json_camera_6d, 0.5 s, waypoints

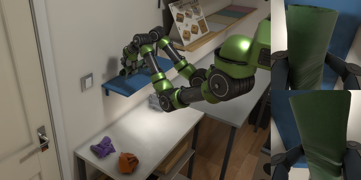R 25 -146 1604, -16 85 50, 79 42 -45, 0, tips 0 -9 143, 12 8 145, -12 9 145. L -36 -107 1534, -7 78 62, -80 -41 44, 0, tips 0 10 144, 12 -7 145, -12 -7 145. Camera 1093, 1 -87 -50
{"right": {"position": [0.025, -0.146, 1.604], "rotation": [0.593, -0.324, 0.737, 0.789, 0.417, -0.451], "gripper": 0.000, "thumb": [0.000, -0.009, 0.143], "index": [0.012, 0.008, 0.145], "middle": [-0.012, 0.009, 0.145]}, "left": {"position": [-0.036, -0.107, 1.534], "rotation": [-0.599, 0.465, -0.651, -0.798, -0.415, 0.438], "gripper": 0.000, "thumb": [0.000, 0.010, 0.144], "index": [0.012, -0.007, 0.145], "middle": [-0.012, -0.007, 0.145]}}

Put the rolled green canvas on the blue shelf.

{"right": {"position": [0.006, -0.151, 1.618], "rotation": [0.592, -0.324, 0.738, 0.788, 0.423, -0.447], "gripper": 0.000, "thumb": [0.000, -0.003, 0.141], "index": [0.012, 0.004, 0.144], "middle": [-0.012, 0.006, 0.144]}, "left": {"position": [-0.055, -0.112, 1.548], "rotation": [-0.599, 0.467, -0.650, -0.797, -0.419, 0.435], "gripper": 0.000, "thumb": [0.000, 0.003, 0.141], "index": [0.012, -0.002, 0.143], "middle": [-0.012, -0.004, 0.144]}}
